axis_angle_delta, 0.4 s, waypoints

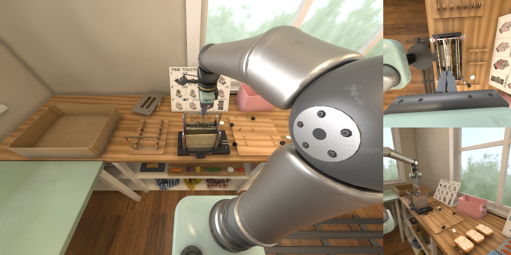R 420 97 1094, 1 4 -100, 100 3 1, 2. Base. Camera 9 150 1481, 64 0 -77, 0 -100 0

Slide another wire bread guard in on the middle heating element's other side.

position: 0.0 0.4 -5.9; rotation: -1.00 0.03 -0.02 1.6; gripper: 0.0
base: 0.0 0.0 0.0
